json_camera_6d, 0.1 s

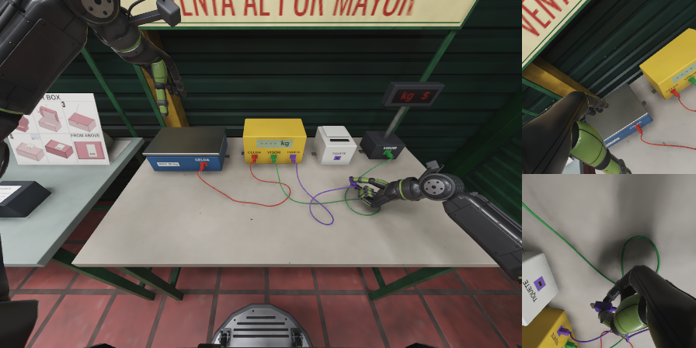R 336 33 622, -70 -35 63, 21 74 64, 2, tips 15 34 124, 16 57 125, 6 45 63, -10 43 56, -22 42 51. L -222 -186 441, 0 70 71, 0 71 -70, 96, tips 15 12 123, 21 -106 124, 4 -106 125, -13 -107 122, -28 -104 102. Base. Camera 1343, 0 -70 -71
{"right": {"position": [0.336, 0.033, 0.622], "rotation": [0.684, -0.581, 0.442, 0.212, 0.737, 0.641], "gripper": 0.002, "thumb": [0.015, 0.034, 0.124], "index": [0.016, 0.057, 0.125], "middle": [0.006, 0.045, 0.063], "ring": [-0.010, 0.043, 0.056], "little": [-0.022, 0.042, 0.051]}, "left": {"position": [-0.222, -0.186, 0.441], "rotation": [1.000, -0.002, 0.001, 0.002, 0.711, -0.703], "gripper": 0.096, "thumb": [0.015, 0.012, 0.123], "index": [0.021, -0.106, 0.124], "middle": [0.004, -0.106, 0.125], "ring": [-0.013, -0.107, 0.122], "little": [-0.028, -0.104, 0.102]}, "base": [0.000, 0.000, 0.000]}

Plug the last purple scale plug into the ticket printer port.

{"right": {"position": [0.336, 0.027, 0.629], "rotation": [0.706, -0.500, 0.502, 0.082, 0.762, 0.643], "gripper": 0.000, "thumb": [0.017, 0.043, 0.121], "index": [0.017, 0.048, 0.122], "middle": [0.006, 0.045, 0.063], "ring": [-0.010, 0.043, 0.056], "little": [-0.022, 0.042, 0.051]}, "left": {"position": [-0.222, -0.186, 0.441], "rotation": [1.000, -0.001, 0.002, 0.002, 0.711, -0.704], "gripper": 0.096, "thumb": [0.015, 0.012, 0.123], "index": [0.021, -0.106, 0.124], "middle": [0.004, -0.106, 0.125], "ring": [-0.013, -0.107, 0.122], "little": [-0.028, -0.104, 0.102]}, "base": [0.000, 0.000, 0.000]}
